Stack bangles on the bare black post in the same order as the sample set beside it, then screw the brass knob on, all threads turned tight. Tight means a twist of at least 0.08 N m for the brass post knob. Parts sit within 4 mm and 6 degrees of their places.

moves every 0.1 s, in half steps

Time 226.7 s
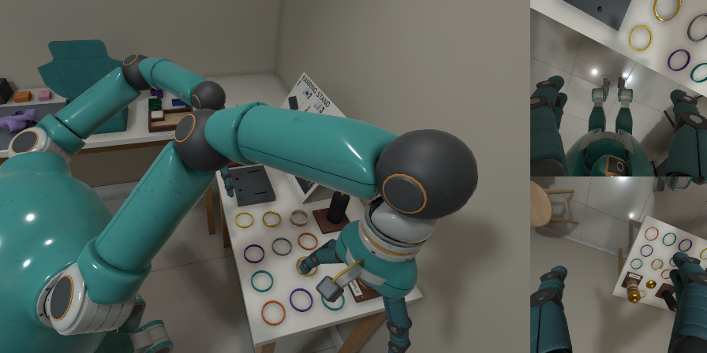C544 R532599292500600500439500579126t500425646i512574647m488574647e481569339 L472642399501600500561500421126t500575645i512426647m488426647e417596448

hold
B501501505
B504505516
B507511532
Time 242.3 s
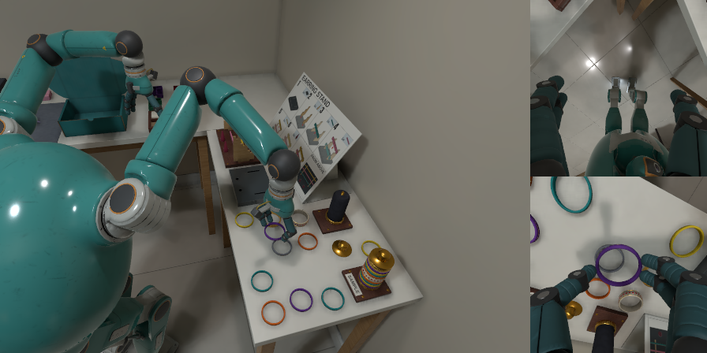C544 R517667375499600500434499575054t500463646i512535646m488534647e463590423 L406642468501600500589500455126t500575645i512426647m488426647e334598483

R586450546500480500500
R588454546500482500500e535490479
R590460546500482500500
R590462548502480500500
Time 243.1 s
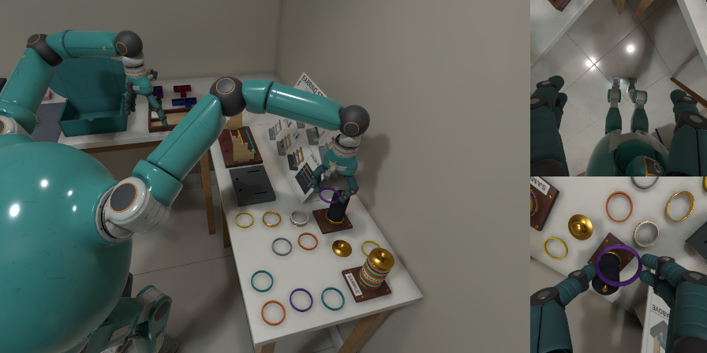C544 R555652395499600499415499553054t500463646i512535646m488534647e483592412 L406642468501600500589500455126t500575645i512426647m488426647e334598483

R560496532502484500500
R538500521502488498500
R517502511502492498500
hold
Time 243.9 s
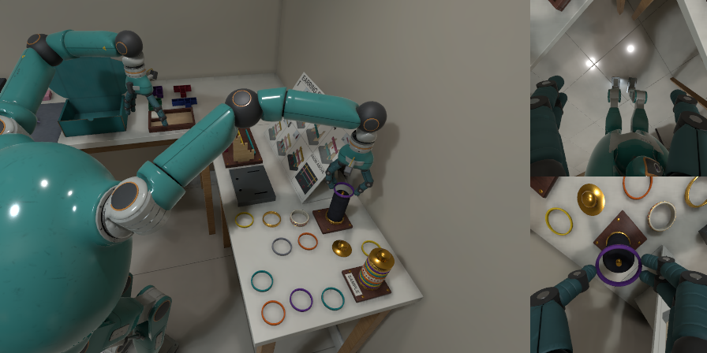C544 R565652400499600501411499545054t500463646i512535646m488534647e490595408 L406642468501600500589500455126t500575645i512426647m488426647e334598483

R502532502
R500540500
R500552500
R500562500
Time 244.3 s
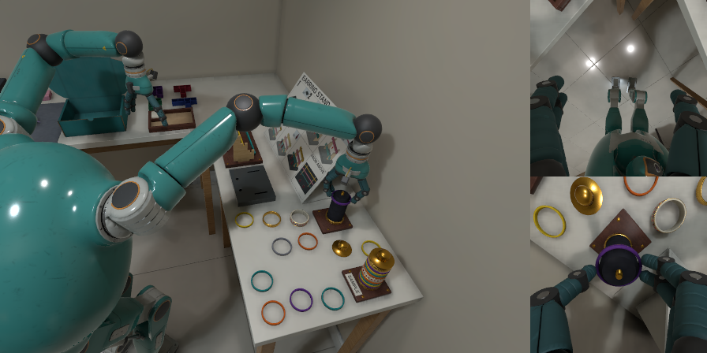C544 R565660400499600501411499545054t500463646i512535646m488534647e491599410 L406642468501600500589500455126t500575645i512426647m488426647e334598483

R500568500
R500568502e505526508
R500558502
R500546500m500499500
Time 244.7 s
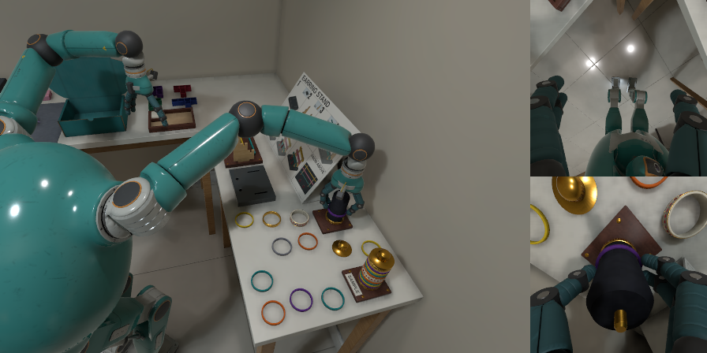C544 R565676400499600501411499545054t500463646i512535646m488534647e492605411 L406642468500600500589500455126t500575645i512426647m488426647e335599483

R500530500t500501500i500499500
R500518500t500499500i500501500m500501500
R500508500t500498500i500502500m500502500
Rt500496500i500504500m500504500
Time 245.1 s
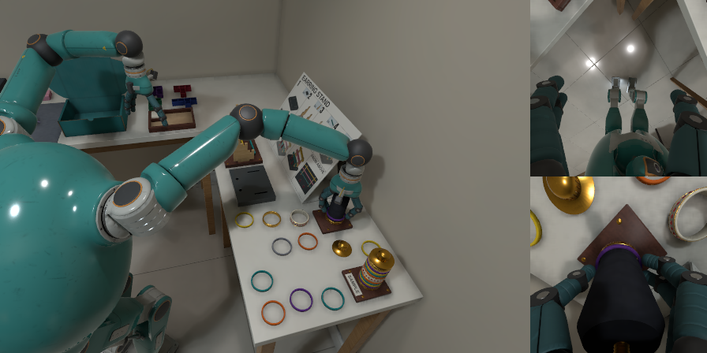C544 R565679400499600501411499545057t500462646i512536646m488535647e492608412 L406642468501600500589500455126t500575645i512426647m488426647e334598483

R500500500t500497500i500503500m500503500
Rm500503500
R500498500
R500488500
R500472500500502500500
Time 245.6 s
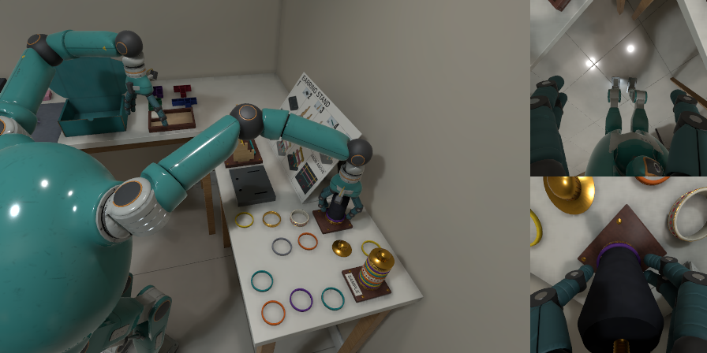C544 R565678400499600501411499545062t500460646i512538646m488538647e492607412 L406642468500600500589500455126t500575645i512426647m488426647e334599483

R500446500500506500500
R500422498500510500500
R500406498500514500500
R504404494500518500500
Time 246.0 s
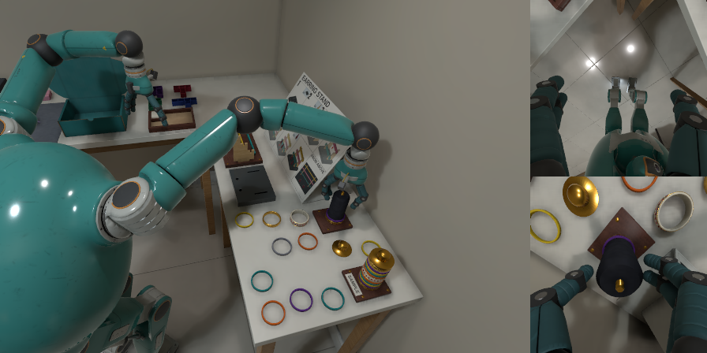C544 R565663400499600501414499551062t500460646i512538646m488539647e491601410 L406642468500600500589500455126t500575645i512426647m488426647e334599483

R517424481500520500500
R529450464500520500500
R546484447500518500500
R559512432500518500500
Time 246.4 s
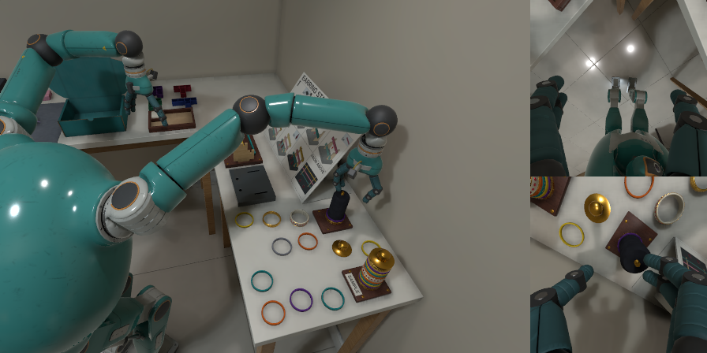C544 R571651393499600501422499563062t500460646i512538646m488539647e497598402 L406642468501600500589500455126t500575645i512426647m488426647e334599483

R561540429500520500500
R557556434500520500500
R552570442500520500500
R544578449500518500500
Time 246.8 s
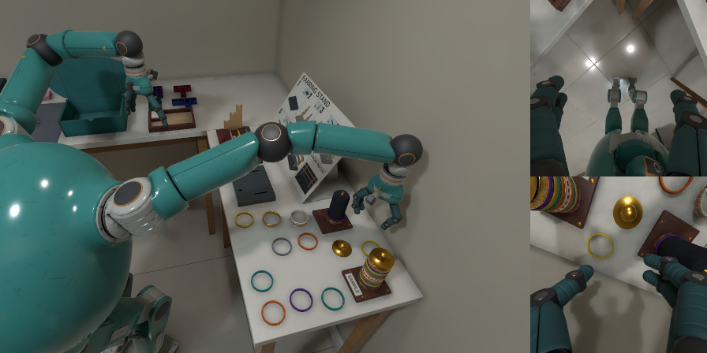C544 R583662379499600500432499574062t500460646i512538646m488539647e509608388 L406642468501600500589500455126t500575645i512426647m488426647e334599483

R533582461500518500500
R522578474500520498500
R513560487500516498500
R504540496500512500500
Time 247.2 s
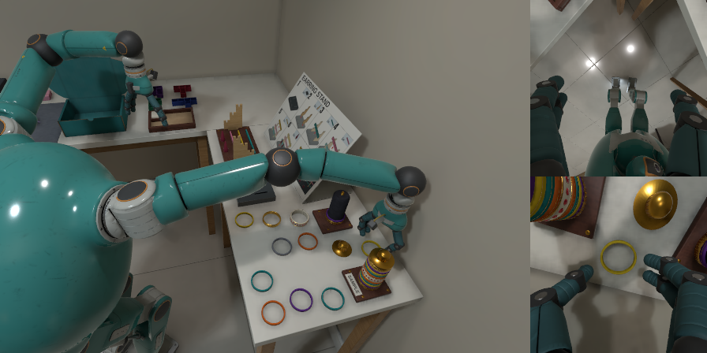C544 R588678372499600500443499582062t500460646i512538646m488539647e514618381 L406642468501600500589500455126t500575645i512426647m488426647e334599483

hold
R500506500
hold
R500500500
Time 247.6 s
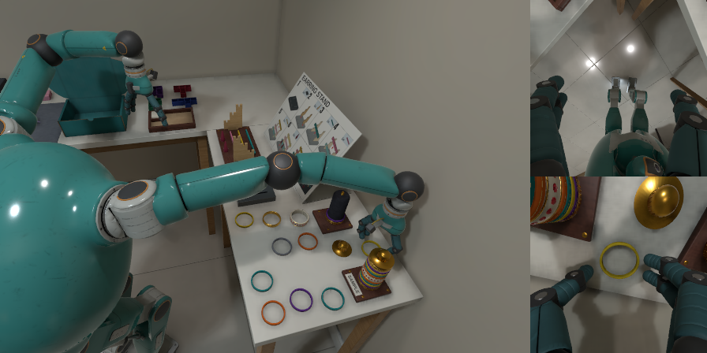C544 R588680372499600500445499584062t500460646i512538646m488539647e514620381 L406642468501600500589500455126t500575645i512426647m488426647e334599483

R500500500
R500508502
R502518504
R502528504
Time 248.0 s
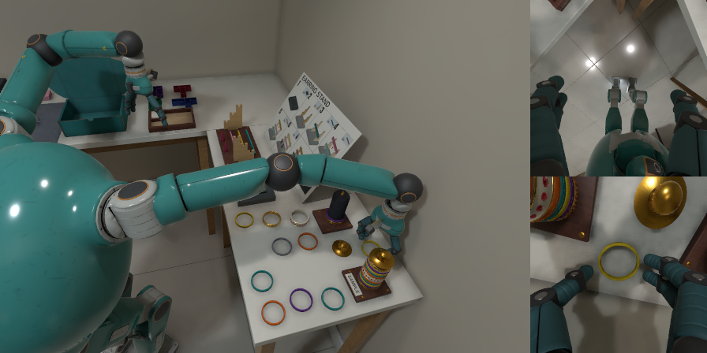C544 R589683373499600500445499584062t500460646i512538646m488539647e515621381 L406642468501600500589500455126t500575645i512426647m488426647e334599483

R502532502t500504500i500496500m500496500
R500526500t500505500i500495500m500495500
R500516500t500505500m500495500
R500512500t500505500i500495500m500495500
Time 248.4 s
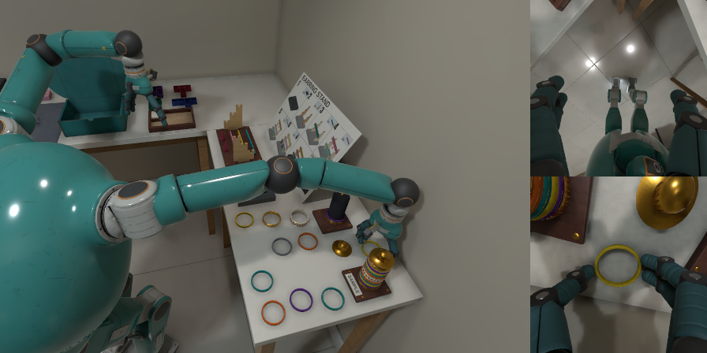C544 R589686373500600501445499584058t500461646i512535646m488537646e515624381 L406642468501600500589500455126t500575645i512426647m488426647e334598483

Ri500496500
hold
Rt500501500i500501500
hold
Rm500499500
R500510498t500503500i500498500m500498500
R502500498
R500482500500500500500
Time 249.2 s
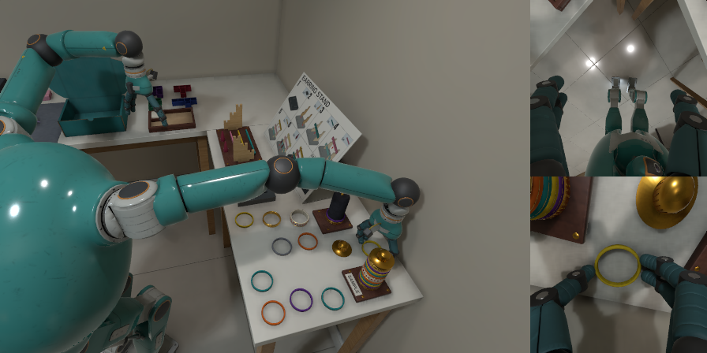C544 R589686373500600500445499584056t500462646i512534646m488536646e515624381 L406642468501600500589500455126t500575645i512426647m488426647e334599483

R496450504500494500500
R489422511500486500500i500497500m500499500
R480410522500480500500e480434522
R468410534500476500500e467430541
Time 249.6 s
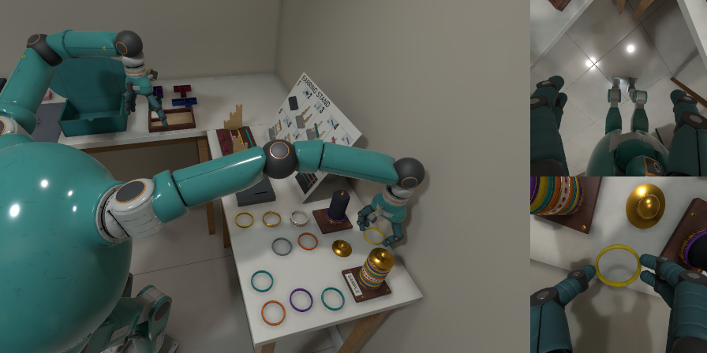C544 R586670376500600501436499577055t500462646i512534647m488535646e512614384 L406642468500600500589500455126t500575645i512426647m488426647e335598483

R459412545500474500500t500502500e461432549
R454420551500474500500
R448430558500474500500
R444442562498472500500
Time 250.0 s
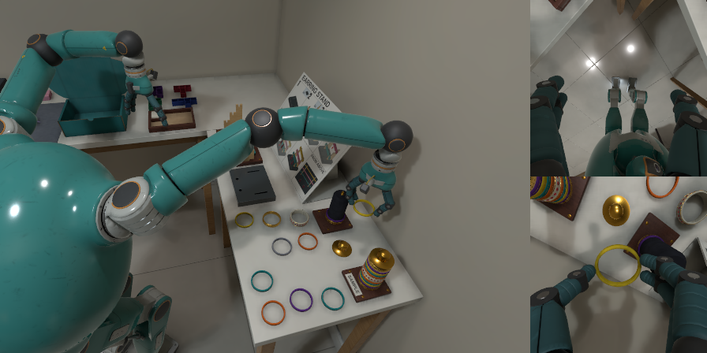C544 R575654388500600501422499563055t500462646i512534647m488535646e502600395 L406642468500600500589500455126t500575645i512426647m488426647e335598483

R443462564498472500500
R446482560500474502500
R461498543500478502500
R476508526500484500500
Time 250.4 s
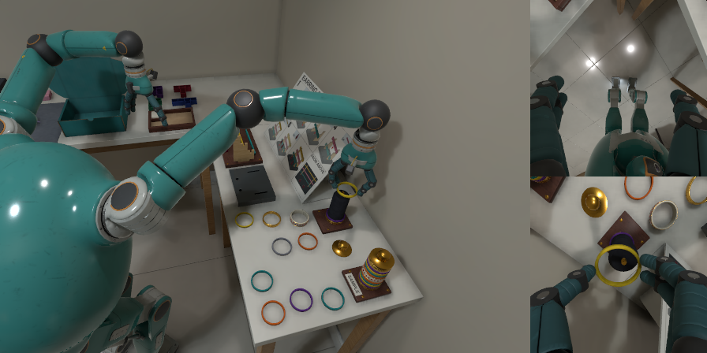C544 R565650399500600500412499547055t500463646i512534647m488535646e492595406 L406642468500600500589500455126t500575645i512426647m488426647e335598483

R489510513500492500500
hold
hold
hold
R500510500
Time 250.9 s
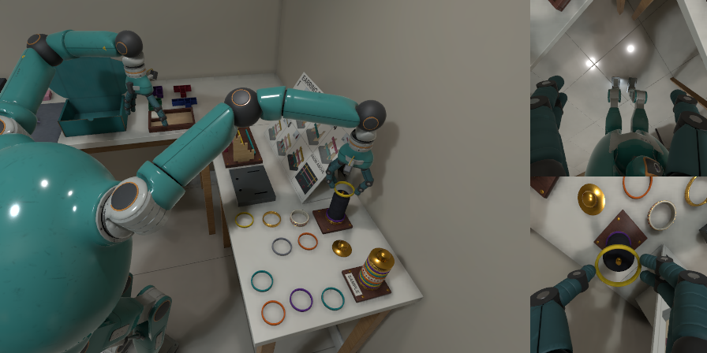C544 R565651400500600500411499546055t500463646i512534647m488535646e490595408 L406642468500600500589500455126t500575645i512426647m488426647e335598483

R498520500
R500532502500498500500
R500540500
R500550500
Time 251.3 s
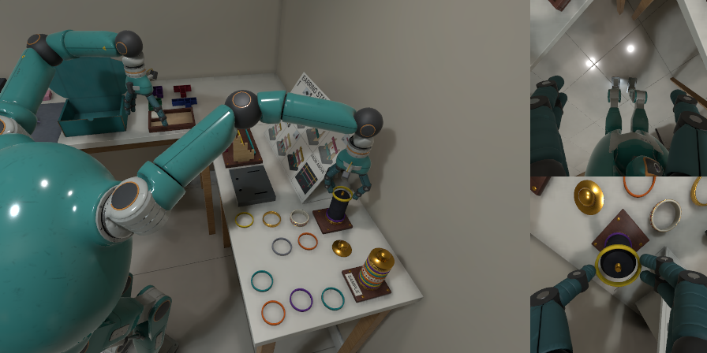C544 R564658400500600500411499545055t500463646i512534647m488535646e490598409 L406642468501600500589500455126t500575645i512426647m488426647e334598483

R500558500
R500566500
R500568502
R500558500
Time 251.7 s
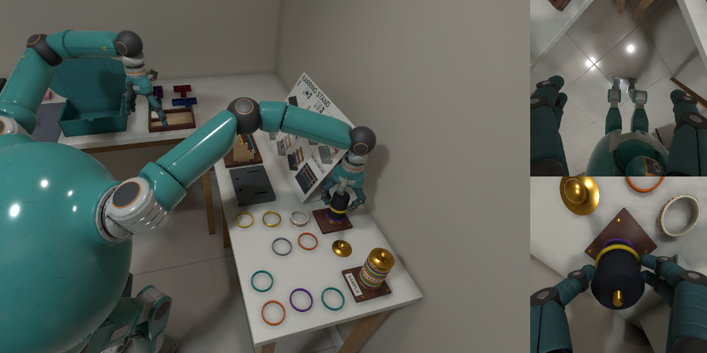C544 R564671400499600500411499545055t500463646i512534647m488535646e491604412 L406642468501600500589500455126t500575645i512426647m488426647e334598483

R500544500
R500530500t500501500i500499500
R500518500t500499500i500501500m500501500e504506500
Rt500498500i500502500m500503500e502498498
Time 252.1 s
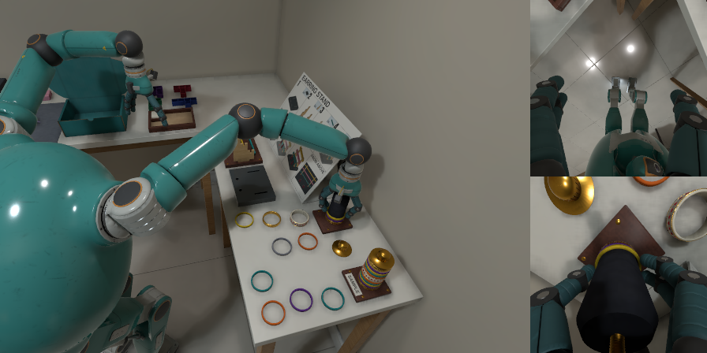C544 R564678400500600500411499545055t500462646i512534647m488535646e491608413 L406642468501600500589500455126t500575645i512426647m488426647e334599483

R500502500t500496500i500503500m500504500
Rt500497500
R500500500t500499500i500504500
R500498500
R500486500
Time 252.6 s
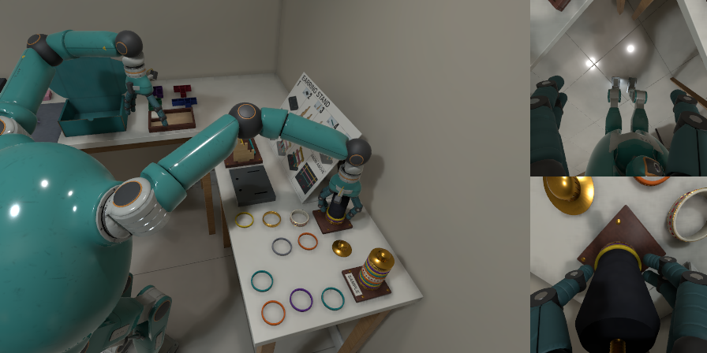C544 R564679400500600500411499545062t500459646i512538647m488538646e491607413 L406642468501600500589500455126t500575645i512426647m488426647e334599483

R500468500
R500438500500504502500
R500414498500508500500
R498410496500512500500
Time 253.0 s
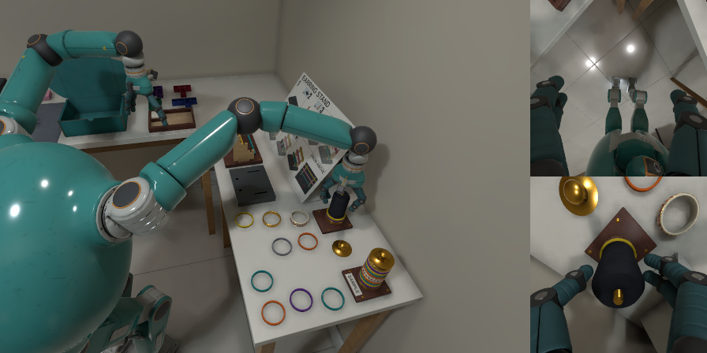C544 R564667400499600501412499548062t500459646i512539647m488538646e491602411 L406642468500600500589500455126t500575645i512426647m488426647e335599483

R491420493500514500500
R474460478500516500500
R457500459500516500500
R442530442500514500500e464484523
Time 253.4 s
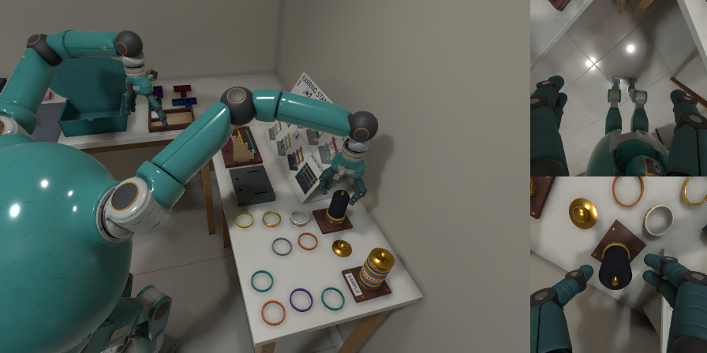C544 R559657395500600501418499557062t500459646i512539647m488538646e486596412 L406642468500600500589500455126t500575645i512426647m488426647e335599483

R433544435500514500500e465486521
R427548431498516502500e469490518
R425546429498516502500
R425542427500516500500
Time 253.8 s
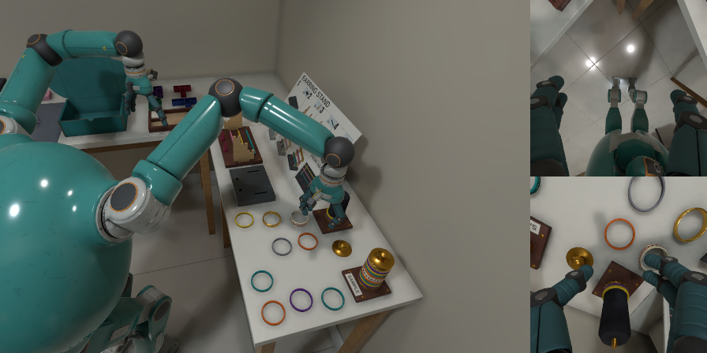C544 R544667381499600501425499566062t500459646i512539647m488538646e479593416 L406642468500600500589500455126t500575645i512426647m488426647e334598483

R425540427500514500500
R425534427500514500500
R422532425498516502500
R422528423498516502500
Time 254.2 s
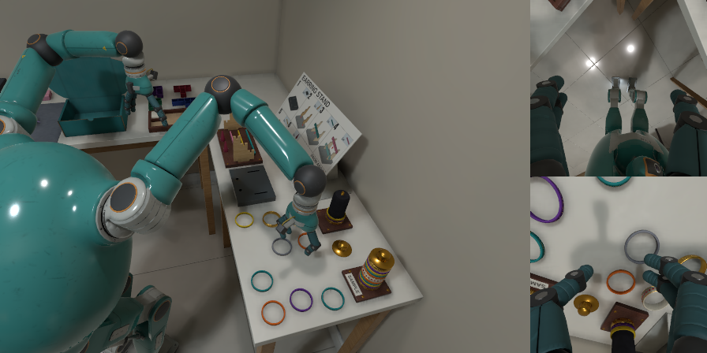C544 R527674365500600501433499574062t500459646i512539647m488539646e478592416 L406642468500600500589500455126t500575645i512426647m488426647e334598483

R424526425500516500500e517486479
R427522427500514500500e520482474
R431518435498514502500e524488472
R448512452498512502500e521496480
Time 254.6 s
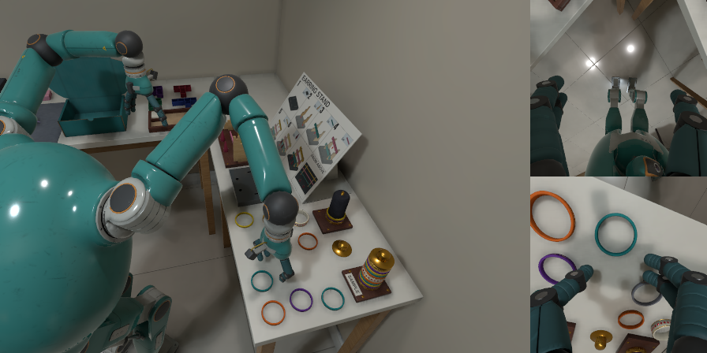C544 R511679350499600501441499581062t500459646i512539647m488539646e482589411 L406642468501600500589500455126t500575645i512426647m488426647e334598483

R468508470500510500500
R487504485500506500500
hold
R500500500
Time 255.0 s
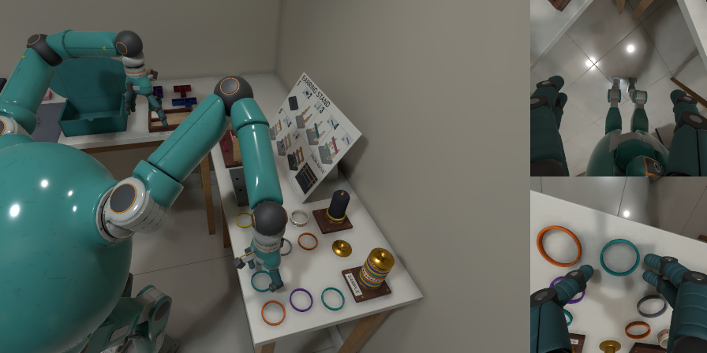C544 R507680345500600501445499584062t500459646i512539647m488539646e484588408 L406642468501600500589500455126t500575645i512426647m488426647e334599483

hold
hold
R498508502
R498518502
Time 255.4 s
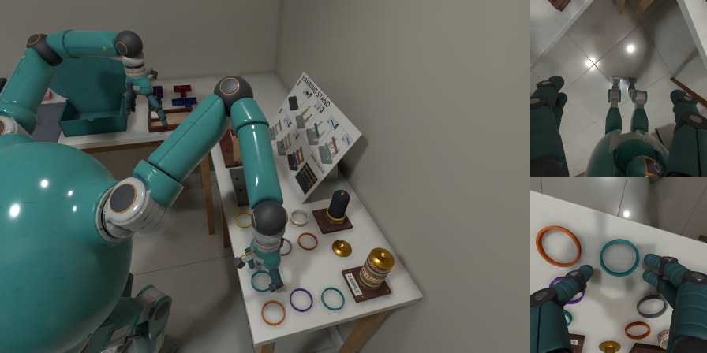C544 R506681346499600501445499584062t500459646i512539647m488539646e484589409 L406642468501600500589500455126t500575645i512426647m488426647e334599483

R498530502
R498534500t500504500i500496500m500496500
R500528500t500505500i500495500m500495500
R500518500t500505500i500495500m500495500
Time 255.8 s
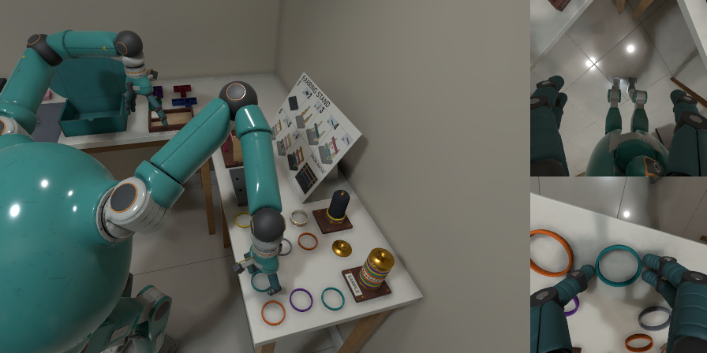C544 R506686346499600501445499584059t500461646i512538647m488537646e487591408 L406642468501600500589500455126t500575645i512426647m488426647e335598483

R500512502t500505500i500495500m500495500
Rm500496500
hold
hold
R500500500
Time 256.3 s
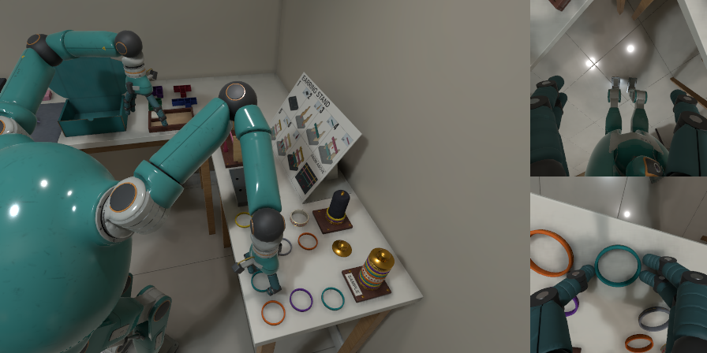C544 R506687346500600501445499584056t500462646i512537646m488534647e487591408 L406642468501600500589500455126t500575645i512426647m488426647e334599483

R504486504
R517462517500496500500t500501500i500500499m500498500
R532442532500490500500i500501500
R548438547500486500500t500501499
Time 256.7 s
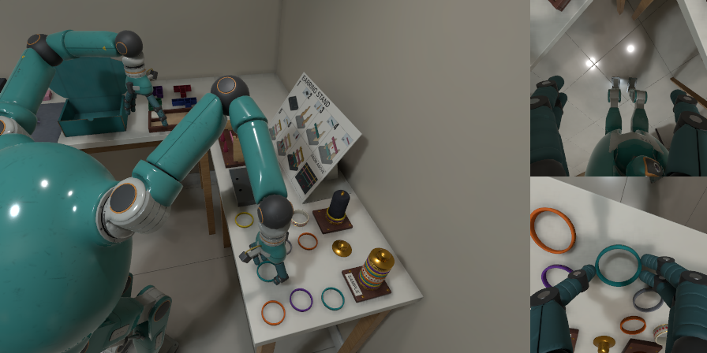C544 R511678350499600501441499581055t500463646i512535646m488534647e482589411 L406642468500600500589500455126t500575645i512426647m488426647e335599483

R560442556500484500500t500503499i500499500m500496499e459486521
R565448561500484500500e469492516
R567450563500484500500e479496512
R567454563500484500500e488498507
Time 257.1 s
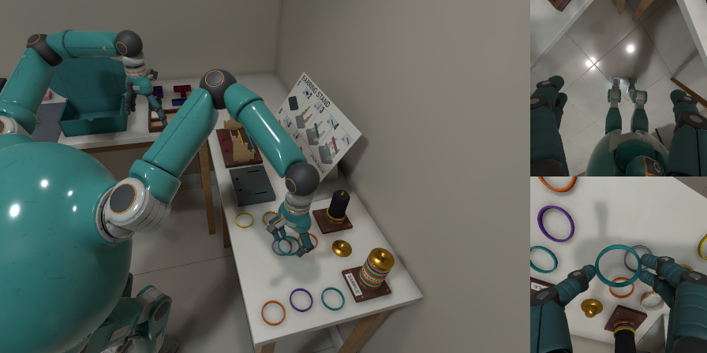C544 R525667363499600500432499573054t500463645i512535646m488534646e475588415 L406642468501600500589500455126t500575645i512426647m488426647e335598483

R569456565500482500500m500497500
R569460565500482500500
R569462565500482500500
R569464565502484500500
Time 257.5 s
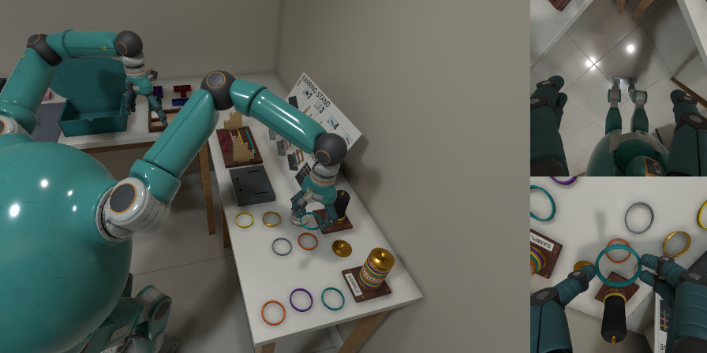C544 R540658378499600500423499564054t500463645i512535646m488534647e476589415 L406642468500600500589500455126t500575645i512426647m488426647e334598483

R571466565502484498500
R571472567500484498500
R571476567500482500500
R569482565502482500500
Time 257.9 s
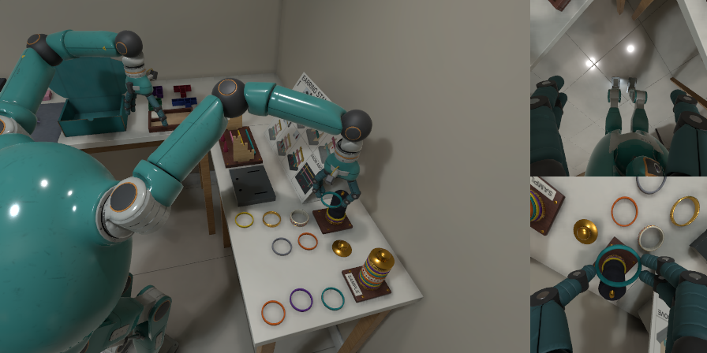C544 R556652392499600499416499554054t500463645i512535646m488534647e482592412 L406642468501600500589500455126t500575645i512426647m488426647e334598483

R562490558502484500500
R545498543502486498500
R528502528502488498500
R513500513
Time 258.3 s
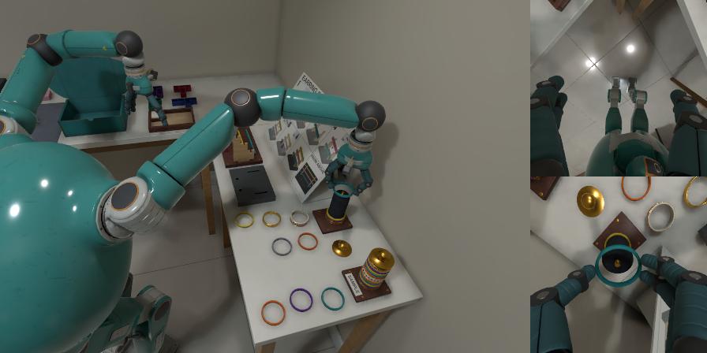C544 R564652400499600500411499546054t500463645i512535646m488534647e490595408 L406642468501600500589500455126t500575645i512426647m488426647e334598483

hold
hold
R500500500
R500502500
R500512500
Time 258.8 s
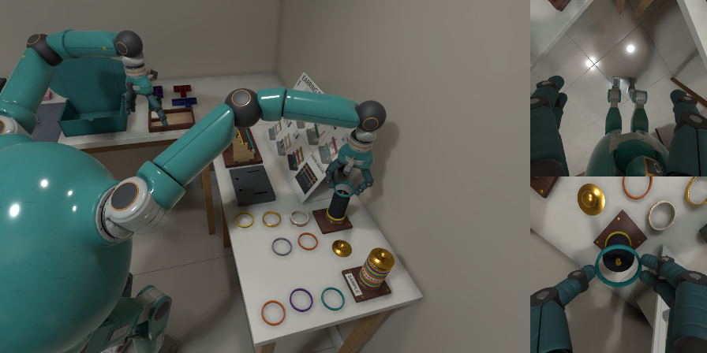C544 R565652400499600500411499546054t500463645i512535646m488534647e490596408 L406642468501600500589500455126t500575645i512426647m488426647e334598483

R500524500e500504502
R500538500
R500548500
R500564500
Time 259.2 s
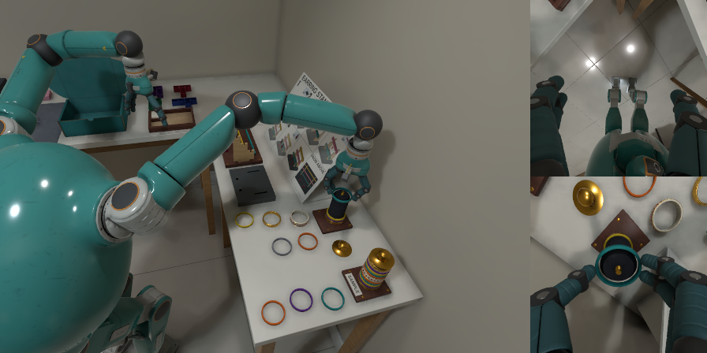C544 R564659400499600501411499546054t500463645i512535646m488534647e490598409 L406642468501600500589500455126t500575645i512426647m488426647e335599483

R500574500
R500570500
R500558500t500501500
R500540500m500499500
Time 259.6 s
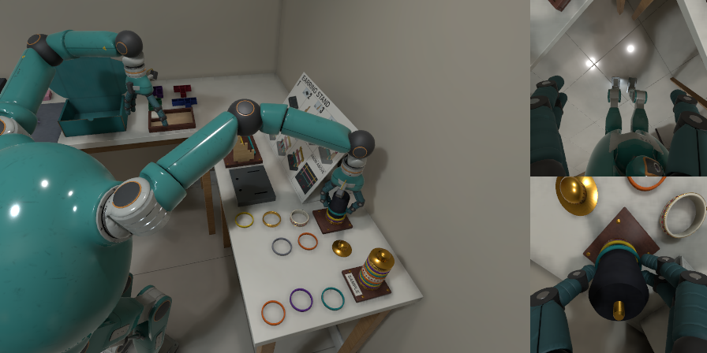C544 R565673400499600500411499546054t500463645i512535646m488534647e491605412 L406642468501600500589500455126t500575645i512426647m488426647e335599483

R500524500t500499500i500501500m500501500
R500510500t500498500i500503500m500502500
Rt500497500i500504500m500504500
Rm500503500
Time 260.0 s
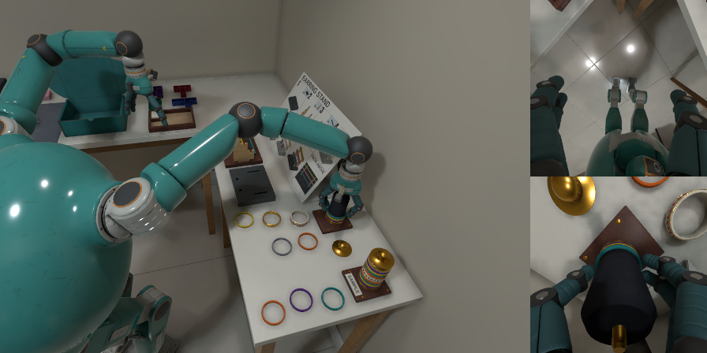C544 R564677400499600500411499546059t500461645i512537646m488536647e491607412 L406642468501600500589500455126t500575645i512426647m488426647e335599483

Rm500504500
R500498500m500502500
R500486500
R500470500
R500444500500502500500
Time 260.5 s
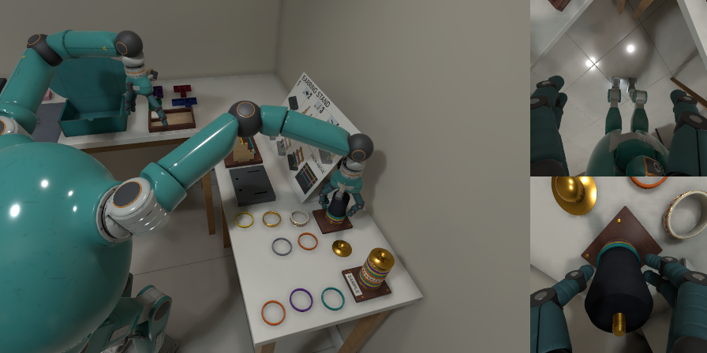C544 R565674400500600500411500546062t500460645i512538646m488539647e491605412 L406642468500600500589500455126t500575645i512426647m488426647e335599483

R500424498500506500500
R496422494500510500500
R489436485498512500500
R475468462500514500500e482468499
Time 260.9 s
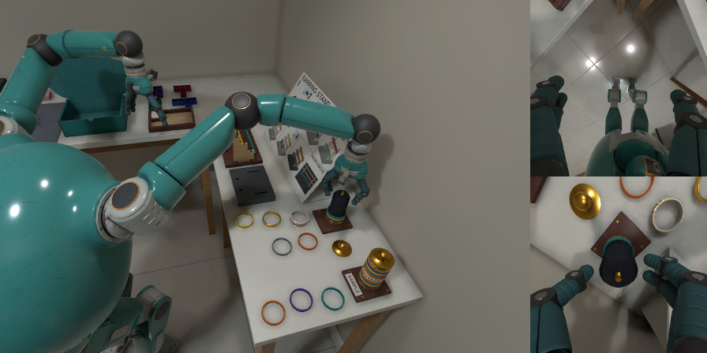C544 R564659398500600500414500551062t500460645i512538646m488539647e489598410 L406642468500600500589500455126t500575645i512426647m488426647e335599483

R459498439500514500500e476470506
R448518422500514500500 L500500500
R444526418500514500500
R442530416500514502500
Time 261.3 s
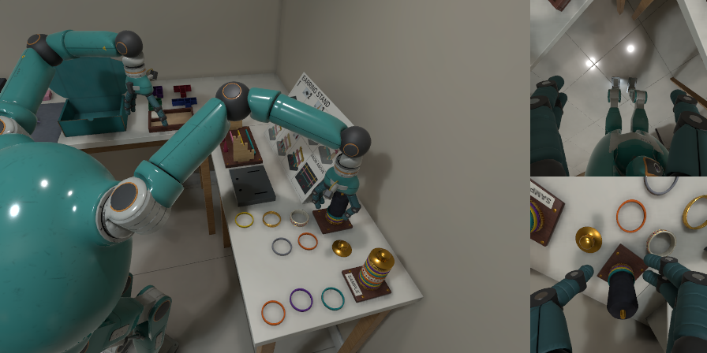C544 R553661383500600501420500560062t500460645i512538646m488539647e484593412 L406642468500600500589500455126t500575645i512426647m488426647e335599483

R444530416498512502500
R444532414498514500500
R444532414500514500500e505488488
R444532416500514500500e513488481
